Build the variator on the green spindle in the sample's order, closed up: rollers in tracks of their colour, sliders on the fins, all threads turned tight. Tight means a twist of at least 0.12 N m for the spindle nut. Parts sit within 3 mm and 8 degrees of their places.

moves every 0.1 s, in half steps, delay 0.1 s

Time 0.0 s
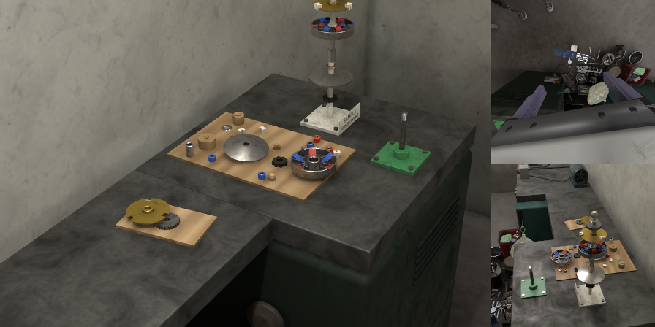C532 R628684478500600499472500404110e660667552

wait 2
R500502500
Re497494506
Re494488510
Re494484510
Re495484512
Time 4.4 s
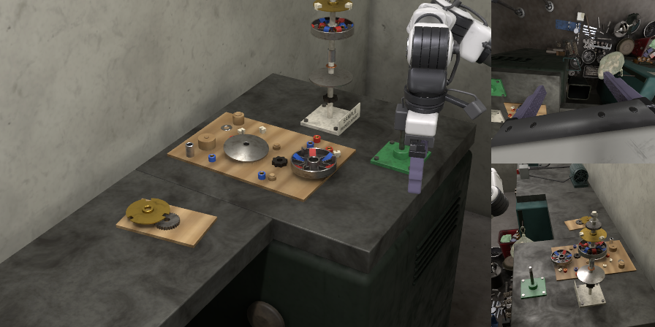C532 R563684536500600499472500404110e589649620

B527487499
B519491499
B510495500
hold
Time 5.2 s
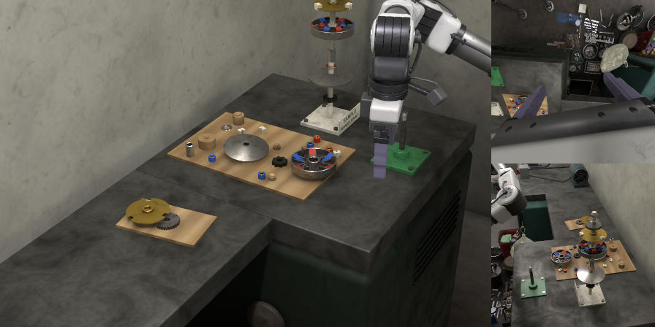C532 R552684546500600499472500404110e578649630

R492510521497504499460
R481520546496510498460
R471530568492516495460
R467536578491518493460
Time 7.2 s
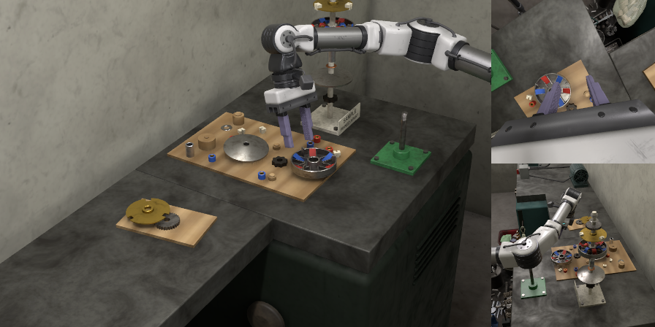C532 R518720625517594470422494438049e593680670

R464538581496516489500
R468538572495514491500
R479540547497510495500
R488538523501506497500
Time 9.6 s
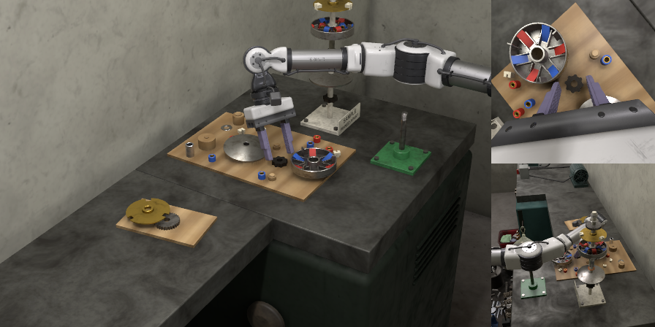C532 R509742646521591463413500451049e587690664

R500512500
R500510500
R500510500
R500512500
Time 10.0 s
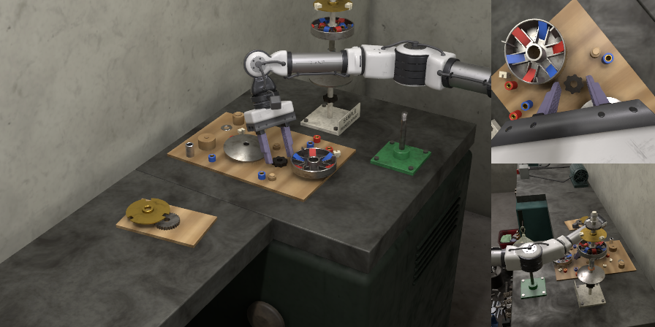C532 R509744646521591463413500452049e587691664

R500512500
R500512500
R500500500
hold
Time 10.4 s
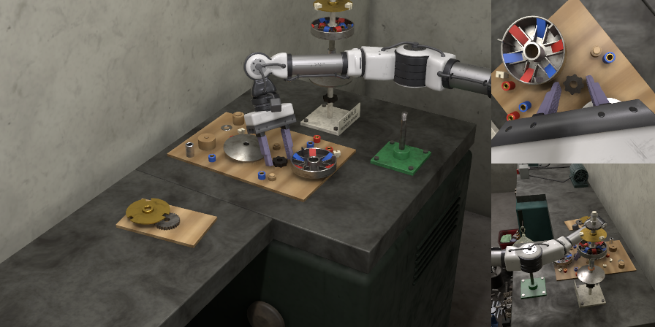C532 R509746647520591463413500451049e587692664

hold
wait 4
R500500500500500500495
hold
hold
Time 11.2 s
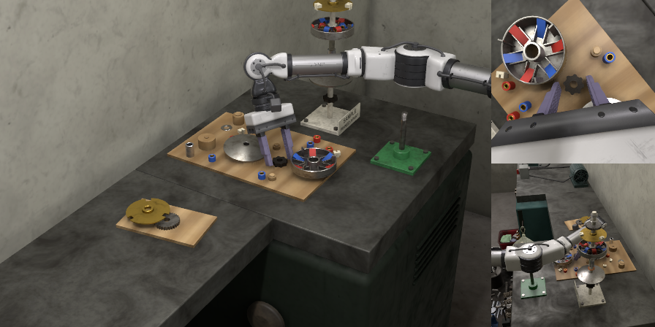C532 R509746647521591463413500452049e587692664

hold
R500500500498500501495
hold
R500500500500500500495
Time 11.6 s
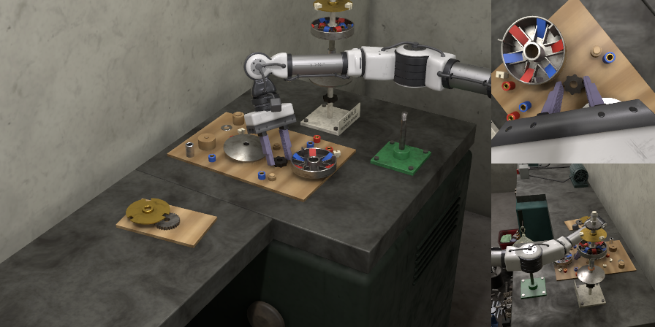C532 R509746646521591463413500451039e588692665

hold
R499500498500500500495
hold
hold
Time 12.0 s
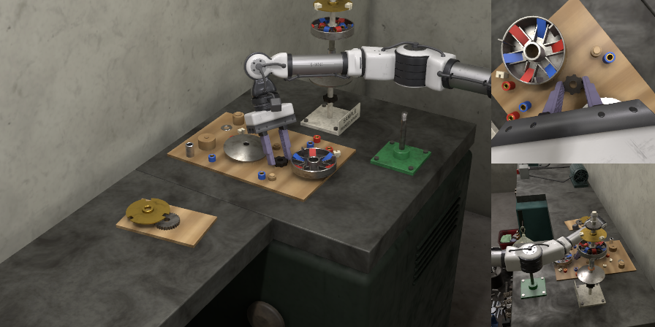C532 R509746646520591463413500451036e587692664

hold
R500476500
R505452501
R528434504500494500500
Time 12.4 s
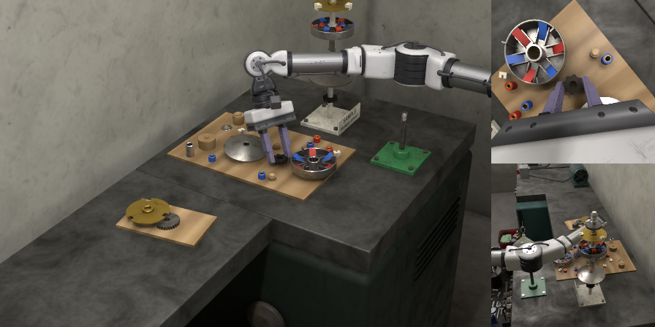C532 R509744646520591463413500452036e587691664

R554432505502490499500
R580446509503486501500e569458562
R597462510500482500500e583448565
R606470510499482498500e584456560
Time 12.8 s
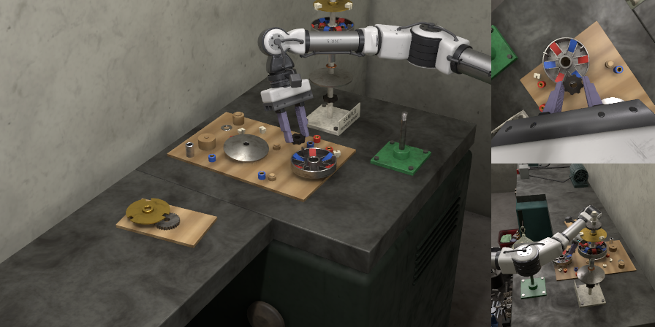C532 R522730648522591466417500444036e597684674

R606470510499482498500e583460551
R607474509499480498500e584450541
R606474510499480498500e585452534
R606472510499482498500
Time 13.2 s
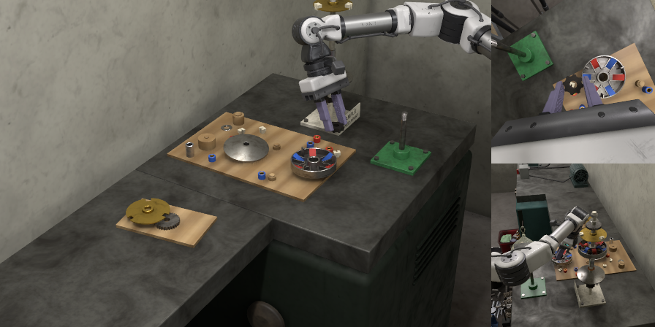C532 R542724649526591469424500435036e615674685

R604472511499482498500
R597474510501482497500e578460514
R584476508501484497500e568448504
R561482506498490497500e550470503
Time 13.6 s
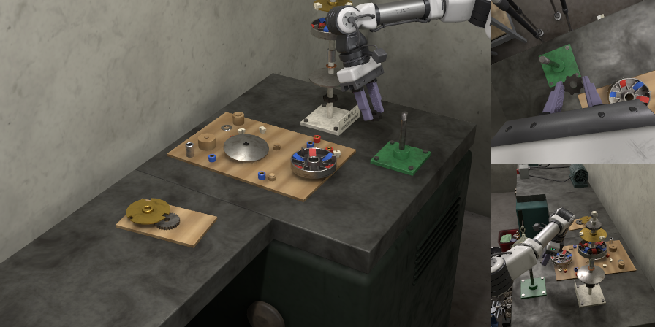C532 R567718652531591474435500424036e634666690

R537490504497494499500
R517496501499496498500
hold
R500500500
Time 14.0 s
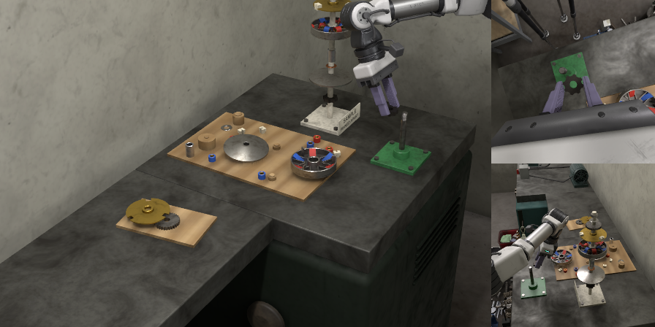C532 R574716652534591474438500421036e642662691

hold
hold
R504498500
R508496498
R511496498
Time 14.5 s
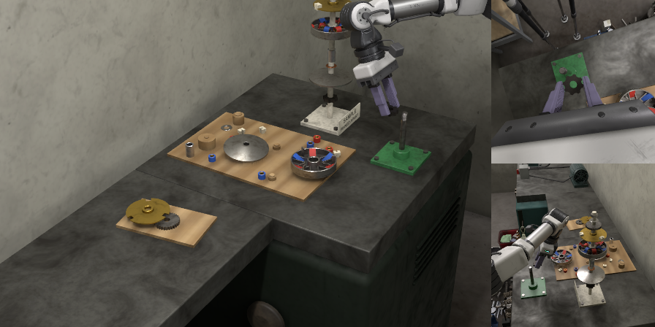C532 R574716652534591474438500421036e642662691

R511496498
R511496498
R512496497
R512496497
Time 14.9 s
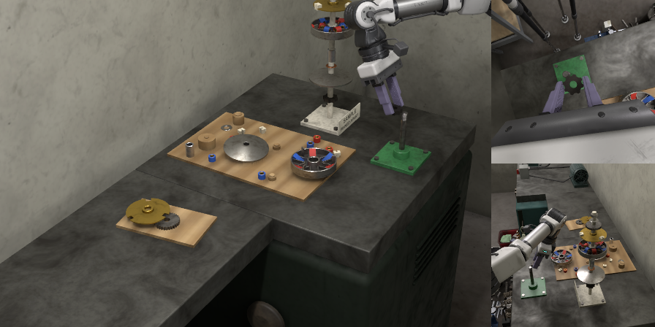C532 R576715652534591474438500421036e644662691

R511496498
R511498498
R511498498
R511498498
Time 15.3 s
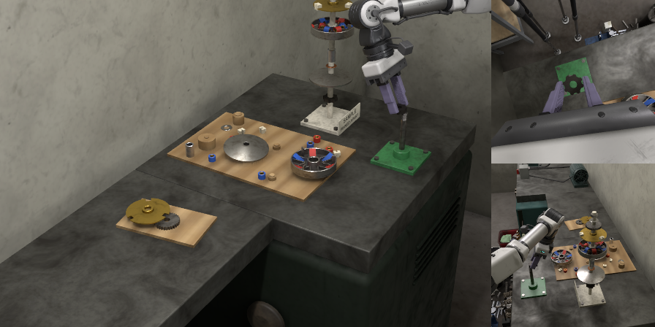C532 R579714651534591474438500421036e646662691

R511498498
R511498498
R509500499
R504502500
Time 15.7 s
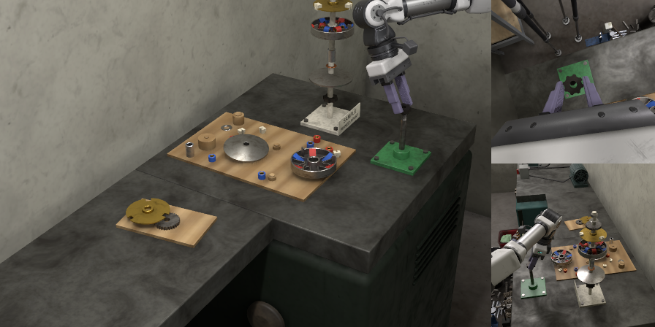C532 R581714651534591474438500421036e648661691

R502504499
R500506500
R500506500
R500506500
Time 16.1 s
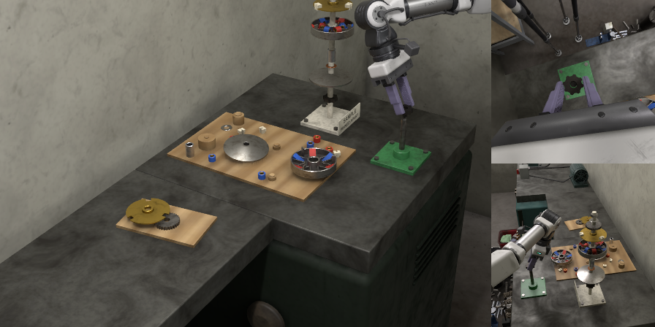C532 R582715651534591474438500421036e649662692

R500506500
R500506500
R500506500
R500508500
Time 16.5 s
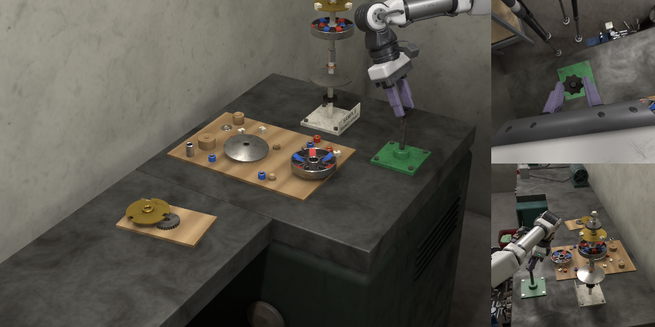C532 R582716651534590474438500421036e649663692

R500510500
R500512500e500498500
R498512501
R498510501
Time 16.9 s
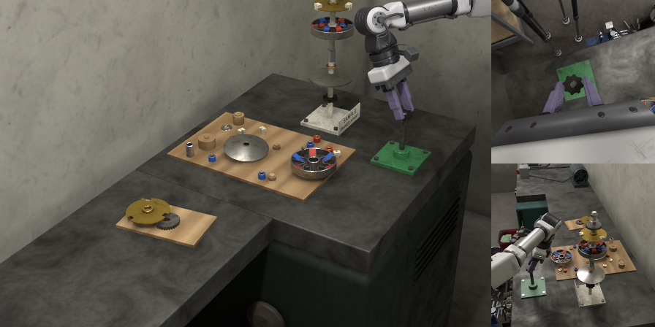C532 R582718651534590474438500421036e649663692

R500510500
R500512500
R500512500
R500510500
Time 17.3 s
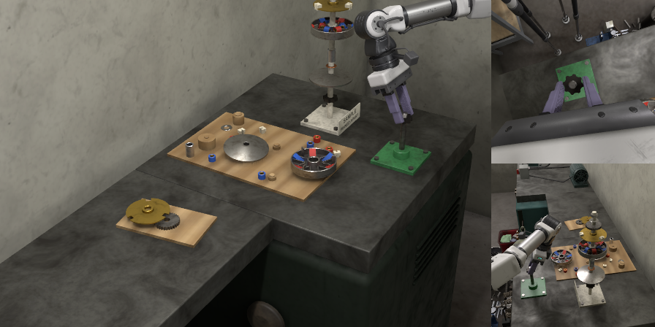C532 R582721651534591474438500421036e649664692

R500510500
R500512500
R500512500
R498510501
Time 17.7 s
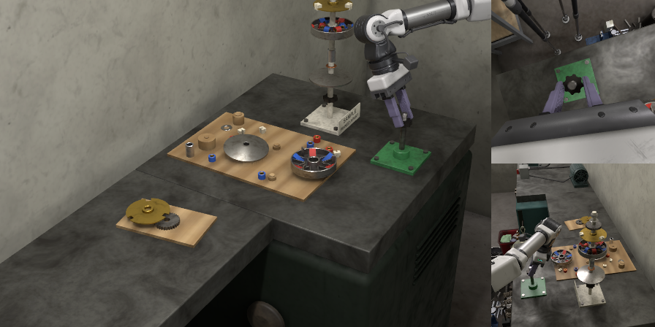C532 R582723651534591474438500421036e649666693

R498510501
R498512501
R500512500
R500510500
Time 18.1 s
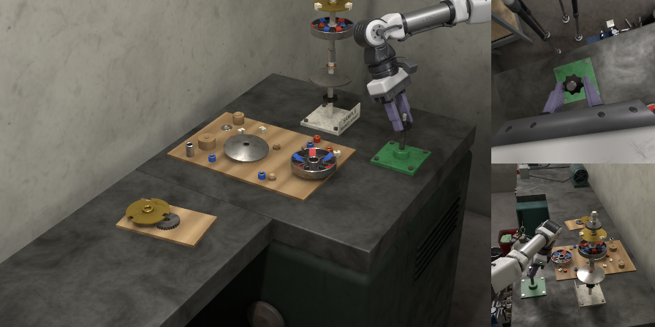C532 R582726651534590474438500421036e648667693

R498510501
R498512501
R498512501
R498512501
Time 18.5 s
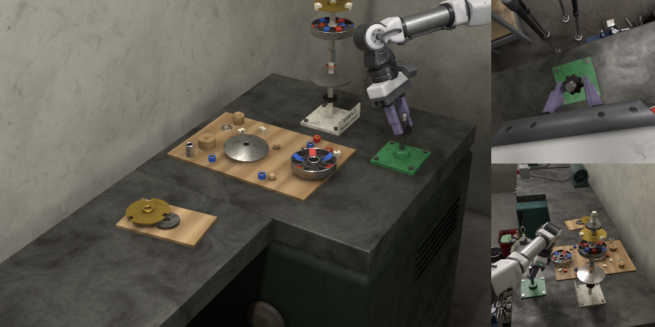C532 R582728651534590474438500421036e648668693

R498512501
R498510501
R498510501
R498512501
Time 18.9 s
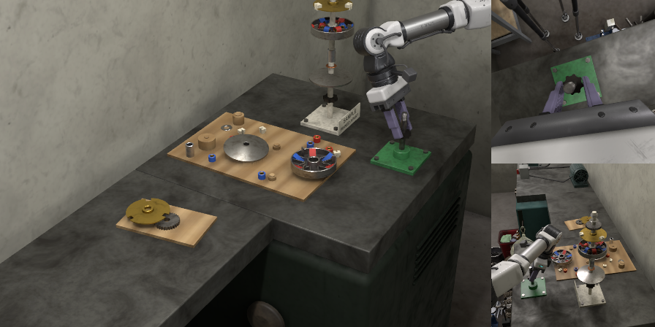C532 R582731651534590474438500421036e648670693

R498512501
R498512501
R498512501
R498512501
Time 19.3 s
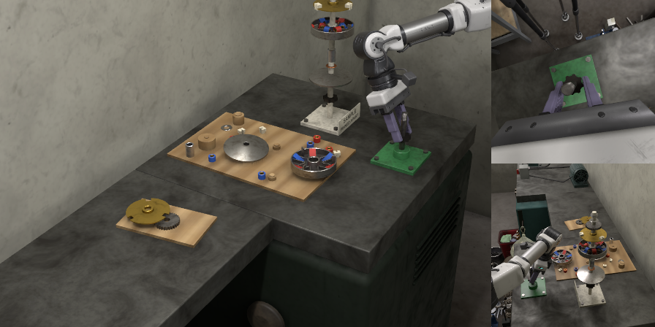C532 R582733651534590474438500421036e648671694

R498510501
R498510501
R498512501
R498512501
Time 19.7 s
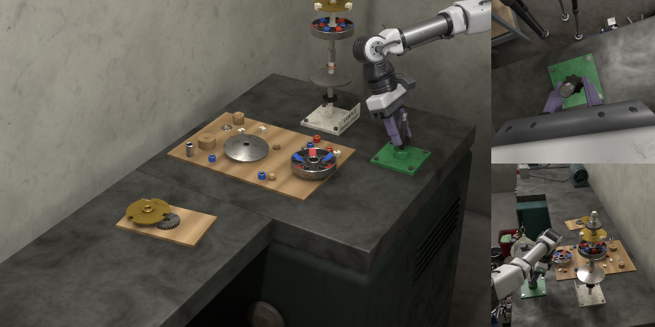C532 R582736651534590474438500421036e648672694

R498510501
R498508501
R498508501
R498508501
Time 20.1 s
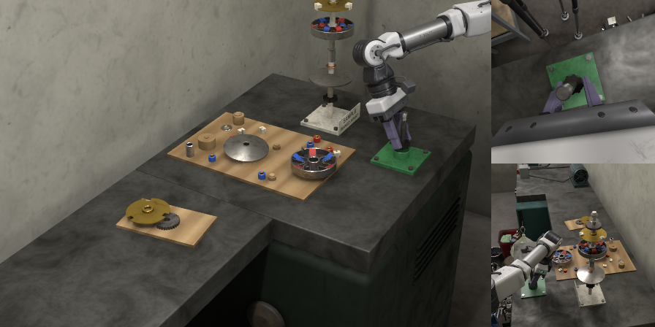C532 R582738651534590474438500421036e647673694

R498506501
R498506501
R498506501
hold
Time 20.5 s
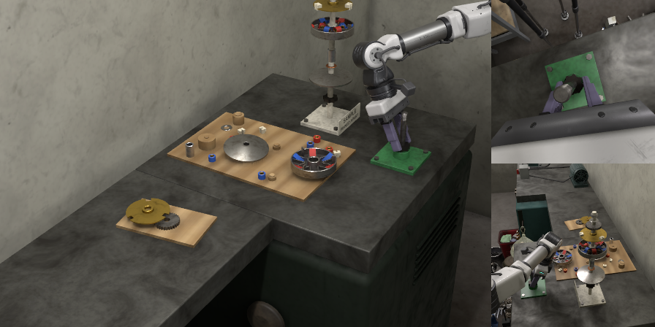C532 R582740651534590474438500421036e647674694

hold
R500500500
hold
hold
hold
R500500500500500500510
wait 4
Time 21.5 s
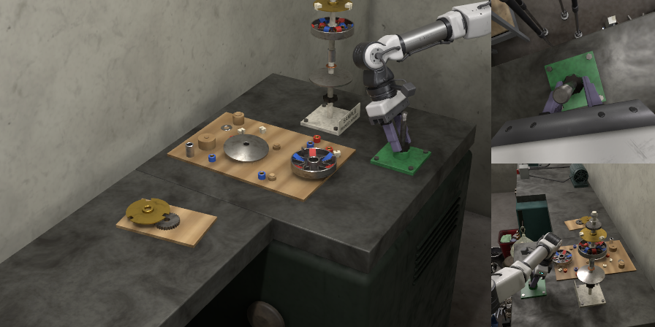C532 R582740651534591474438500421036e647674694

hold
R498496501
R494478501501500502500
R480462502502502503540
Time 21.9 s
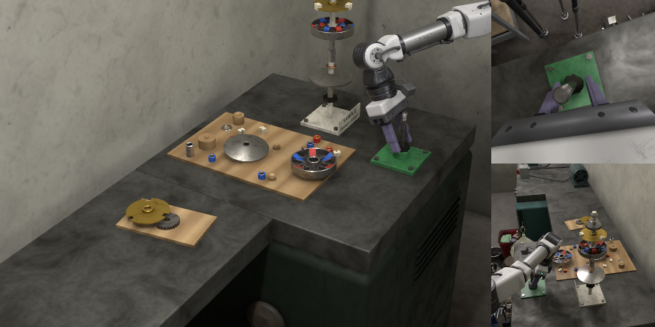C532 R582740651534591474438500421046e647674694

R448464507508504505540
R418476514511506507540
R401490517513506511536
R396496517514506512500
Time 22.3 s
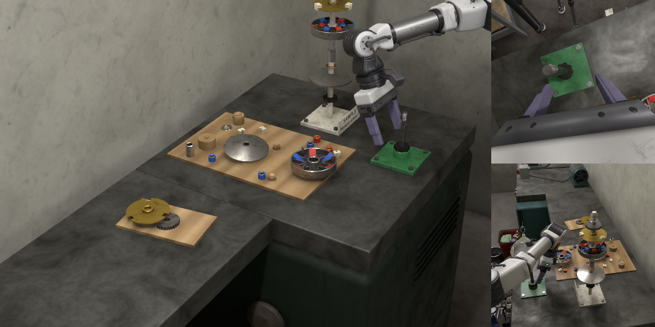C532 R571733653530593478436502423089e640670693

R394496516514508512500
R392498517514508512500
R392498517513508513500e429490470
R395498518514508515500
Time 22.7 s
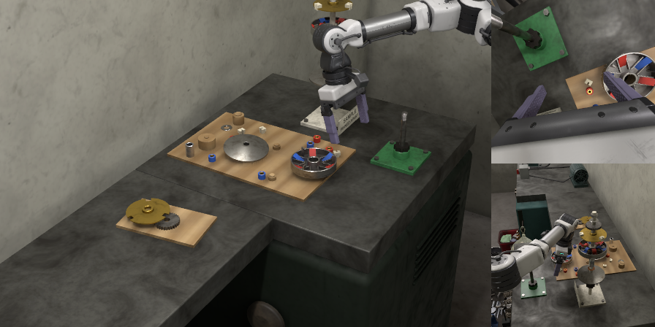C532 R548732656521597486432504427110e624669688

R395496518515508514500
R394498516514508512500
R392498517513508513500
R393498519514508515500
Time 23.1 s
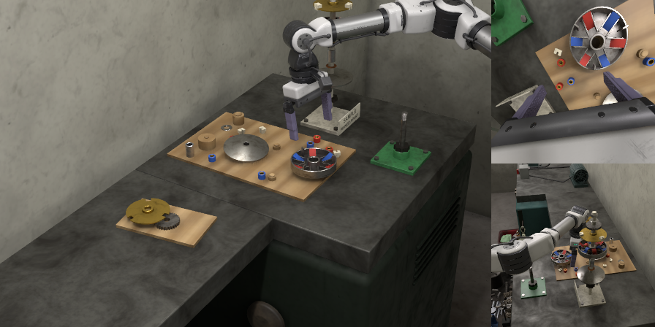C532 R525731660511599495427505432110e608668680

R393500519514508515500
R395504518514506515500
R396508517512506516500
R402512516511508514500
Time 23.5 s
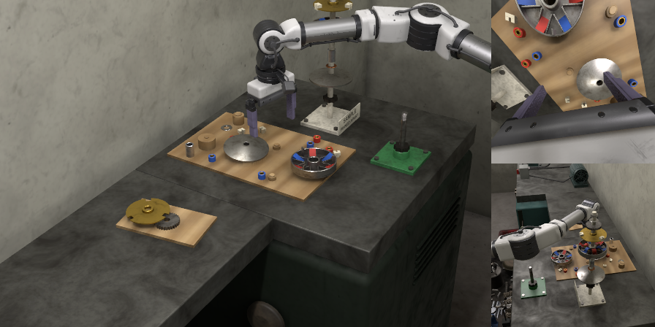C532 R502731664501600504423503436110e592671668

R420514515509506511500
R442512511508504509500
R469506507
R490502503
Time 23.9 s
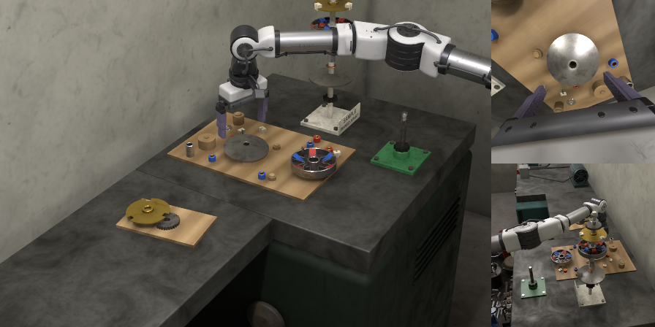C532 R485733667493599510420501440110e579676653

hold
hold
R500502500
R501506502
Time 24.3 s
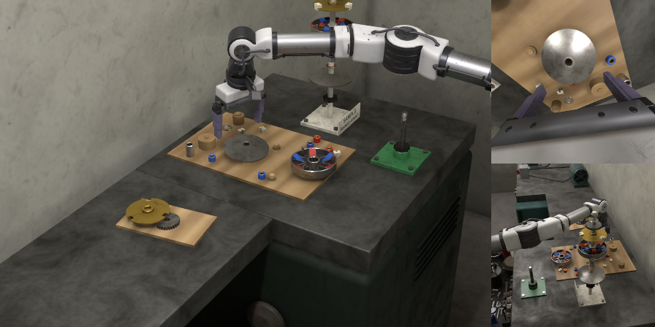C532 R484733667492599511420500440110e579676651

R501510502
R501512502
R500512500
R500512500
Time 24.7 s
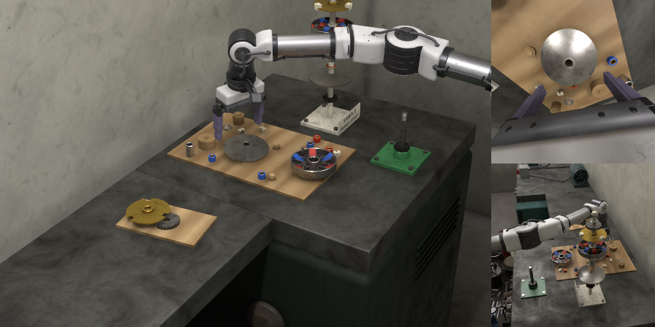C532 R484735667492599511420500440110e579677652

R500512500
R501512502
R501512502499500498500
R501512502
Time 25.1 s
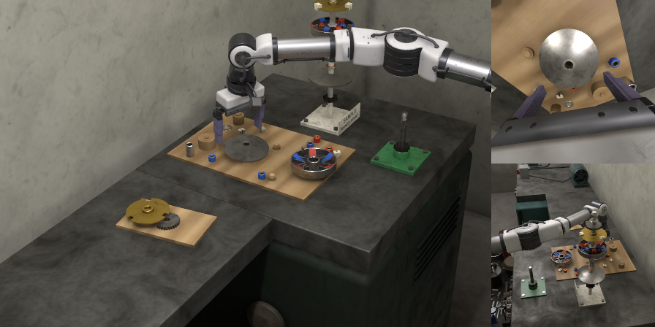C532 R484737667492599511420500440110e579678652

R500510500
R499510503
R499510503
R500512500
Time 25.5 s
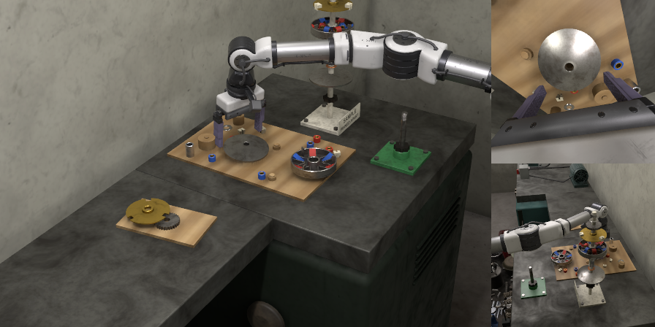C532 R484740668493599511420501440110e578680652

R500512500498500501500
R498512501
R498512501
R500512500
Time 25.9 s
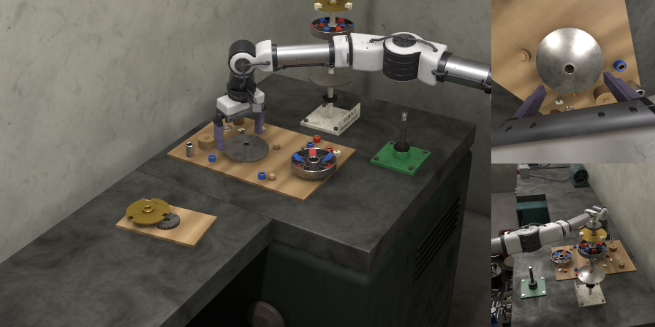C532 R484742668492599510420500440110e578681652

R501510502
R499510503
R498510501
R500508500
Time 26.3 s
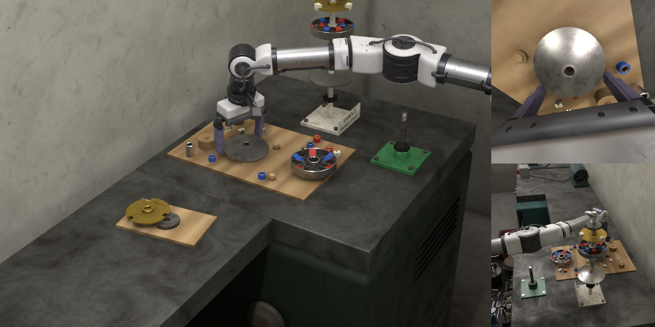C532 R484745668492599510420500440110e578682652

R500504500
hold
hold
R504500495
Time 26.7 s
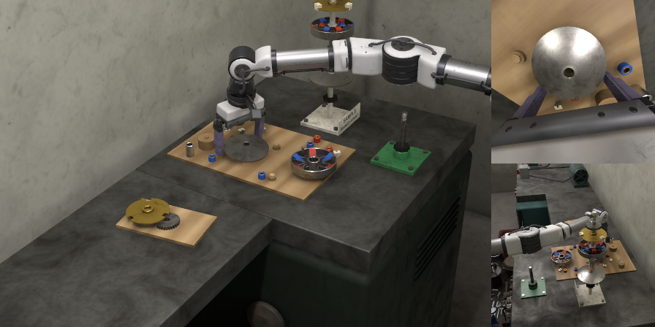C532 R484746668492599510420500440110e578683652

R508500490
R510498489
R507498489
R507500489
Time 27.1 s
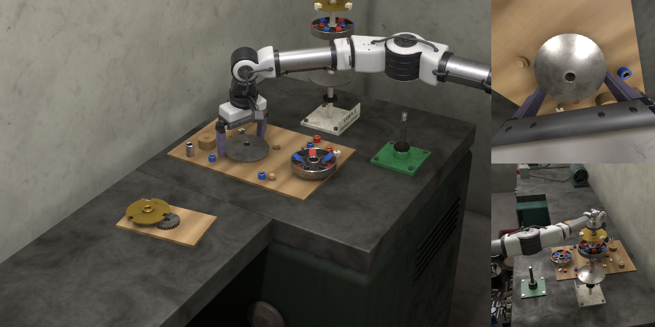C532 R485746666492599510420500440110e580682654

R507500489
R505500492
hold
hold
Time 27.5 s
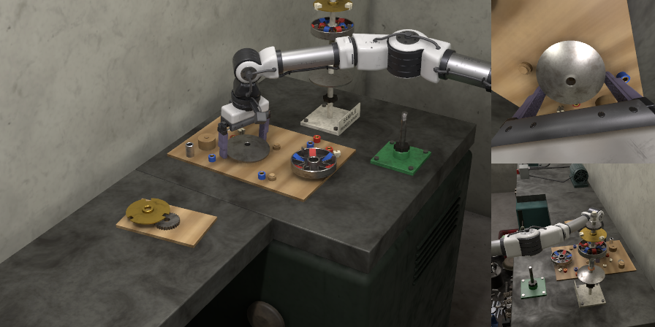C532 R487746664492599510420500440110e581681657

R500500500500500500487
hold
hold
hold
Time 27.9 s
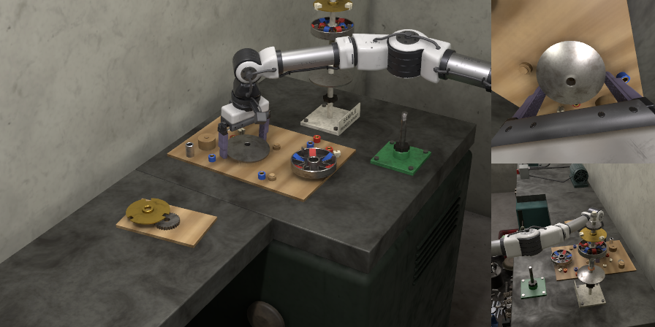C532 R487746664492599510420500440110e581681657

hold
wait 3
R509478499
R521454497
R549446492499500498500
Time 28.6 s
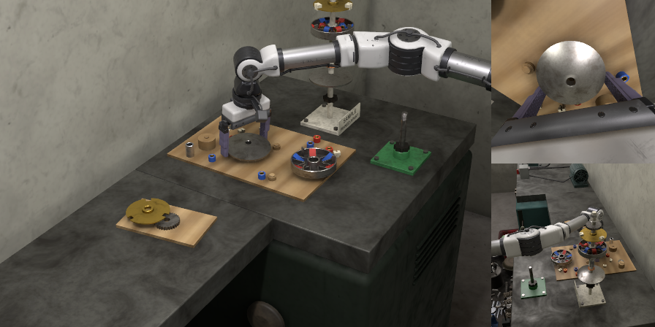C532 R488743664492599510420500440110e582680658

R576452488498500497500
R590462487495500496500
R595466484
R598468484495500496500
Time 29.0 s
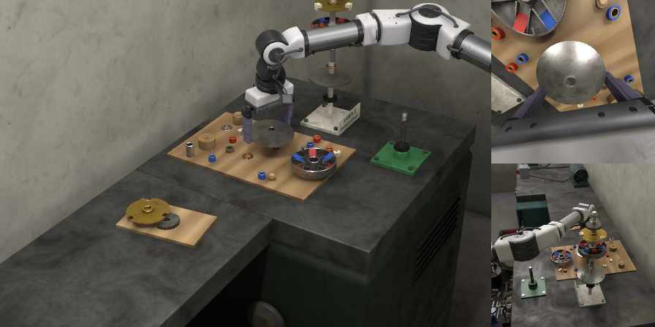C532 R504734662494599508420500440110e595671670

R596466485495500496500
R595468484495500496500
R597468483495500496500
R598468484495500496500
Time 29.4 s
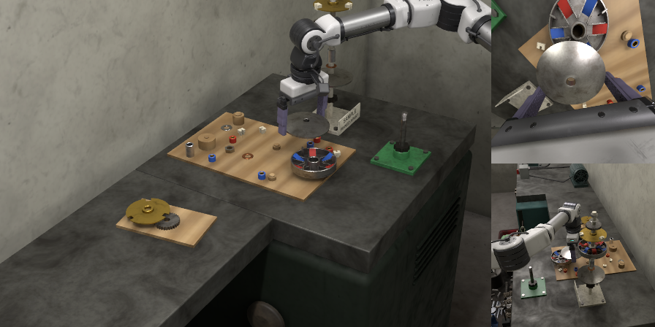C532 R525727658495600506420500440110e612664681

R598468484495500496500e578464521
R595468484495500496500e573472517
R593468485495500496500e573504525
R585472487495500496500e564516522
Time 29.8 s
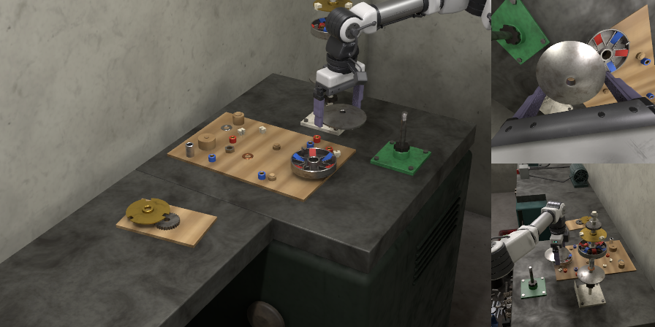C532 R546720654498600503420500440110e629657686

R573476490
R552482490498500497500
R533488492
R517494497
